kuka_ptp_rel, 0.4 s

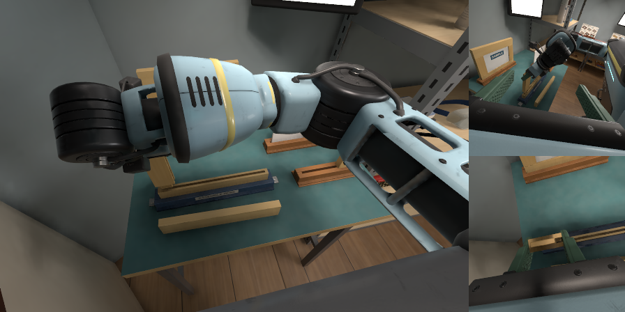R joints 116 -2 -85 95 -124 98 93, 499 97 193, 55 0 -83, 0 -100 1, 47. L joints 8 71 54 127 -38 66 -36, 347 303 393, 33 -91 -25, -94 -34 -1, 110. Torso joints 409. Base. Head -12 49. Camera 188 -16 511, 64 -13 -76, -21 -98 0

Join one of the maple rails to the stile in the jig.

R: PTP_REL {A1 -0.77, A2 0.06, A3 -0.78, A4 0.00, A5 -0.79, A6 -0.62, A7 0.28}
R: GRIP(37.5)
